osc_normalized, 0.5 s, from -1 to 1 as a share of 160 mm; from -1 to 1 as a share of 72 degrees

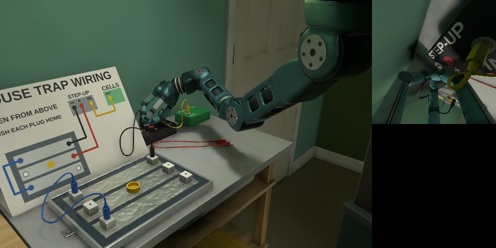R 661 143 74, -3 74 -68, -90 -32 -31, 0, tips 0 -11 151, 1 1 147, -10 6 151. Camera -305 535 510, 80 -46 -40, -50 -87 0

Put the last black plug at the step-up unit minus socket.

[-0.003, -0.002, -0.029, 0.000, 0.000, 0.000, 1.00, 0.000, 0.000, 0.000, -0.009, -0.006, -0.003, 0.000, 0.000, 0.000]
